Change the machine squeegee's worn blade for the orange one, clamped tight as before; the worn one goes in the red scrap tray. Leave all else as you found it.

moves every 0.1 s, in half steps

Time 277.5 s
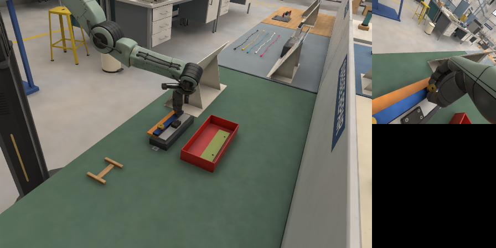C536 R509662502499600500495500600020t519535648i531574650m508574649r486549575e435587497

R500500500501572498500t502510498i499494499r500500497
R500500500501576498500r500501497
R499502502500578500500m500496498r500501497
R499502502498578499500t503510498i499494498r500501497
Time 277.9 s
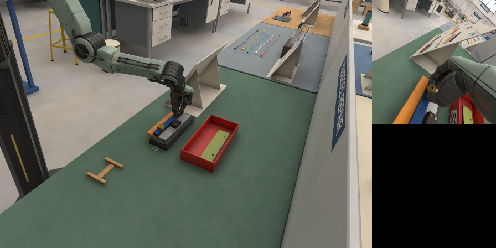C536 R509662502499600500544500590019t518535648i531574650m508574650r486549572e417599501

R500500500498574499500
R500500500499570497500r500501497
R499502502499566497500
R499500502498564499500
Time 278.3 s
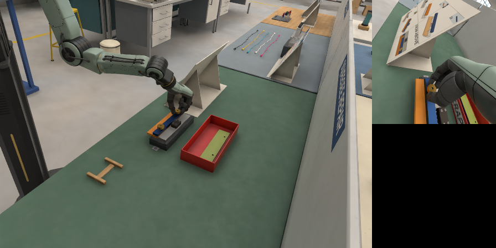C536 R508662502500600500589500546019t519535649i531573650m508573649r486550568e401606507

R499500502498562499500
R499502502498558499500
R499500502498554499500
R501500503498552499500
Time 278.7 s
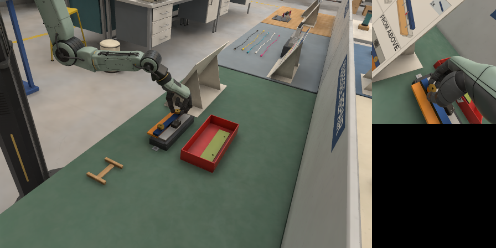C536 R508662502500600501600500502019t519535649i531574650m508574649r486551568e394608512

R501502503500552500500
R501502503499554502500
R501500503497554501500t504511497r500501500
R501500503497554501500
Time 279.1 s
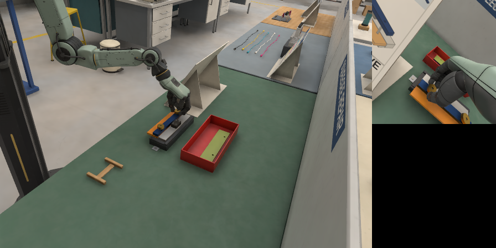C536 R508662502500600501592500461019t519535649i531574650m508574649r486551568e393608514

R501500503497556501500
R502500501497556501500
R504500502499550502500
R504500502499540502500
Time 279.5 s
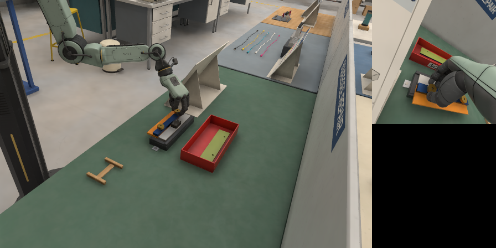C536 R508662502501600501568500427019t519535648i531574650m508574649r486551568e398607517

R502500501497524501500
hold
hold
R504500502499498502500t504509498i499495499
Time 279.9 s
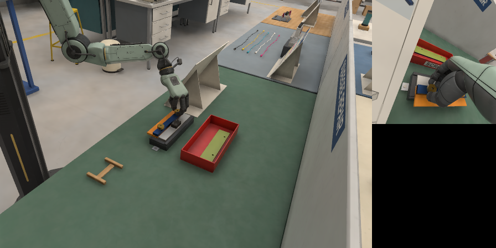C536 R508662502501600500560499420019t519535648i531574650m508574649r486551568e400607518

R504500502501494503500t501504499i500498499m500499499
R502500501500480500500t500499500i500501500m500501500
R502500501500466500500
R502500501500456500500i500501500m500501500
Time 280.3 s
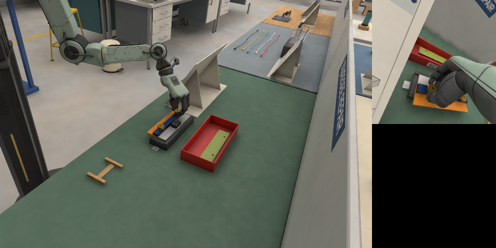C536 R509662502500600500571500430022t519533649i531575650m508575649r486551568e398607517

R500502500500446500500t500499500i500501500m500501500
R500500500500442500500t500498500i500503500m500502500
R498500499500444500500t500496500i500504500m500504500
R498500499500446500500t500497500
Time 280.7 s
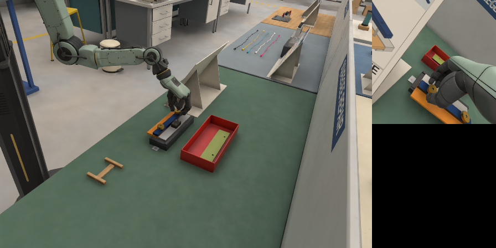C536 R509662503500600500592500461025t519532649i531576650m508576649r486551568e393608514

R498502499500448500500t500499500i500504500m500503500r500498504
R500502500503448499500t500502500r500497507
R500500500502446501500t500502500r500497508
R501500498500446500500m500501500r500499507
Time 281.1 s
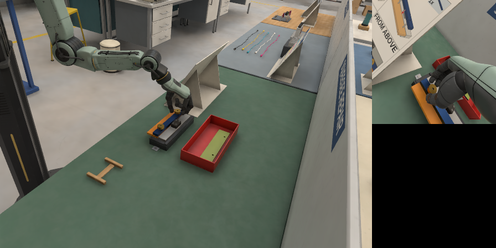C536 R508662503500600500600500501031t519531649i531581650m508580649r486549573e394608512

R501500498500444500500r500500505
R498502499502440501500
R500500500502438501500r500500502
R500500500502436501500
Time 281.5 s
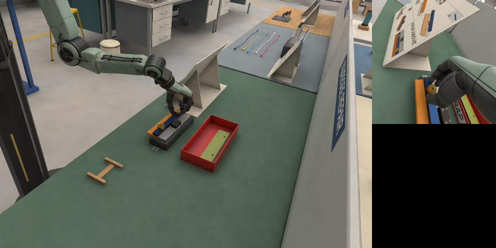C536 R509662503500600500587500550030t519532649i531581650m508581649r486548579e402606507

R500500500501432503500
R498500499499426502500
R500500500499420502500
R500500500501420503500
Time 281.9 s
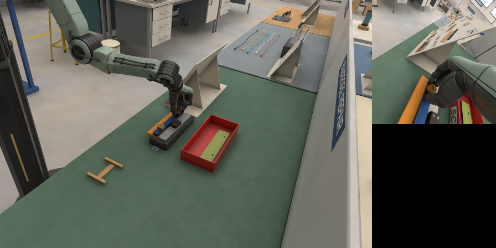C536 R509662502501600499546500589030t519532649i531581650m508581649r486548580e417599501

R500498500501422503500
R498500499501424503500
R498500499501430503500
R499498502499436502500
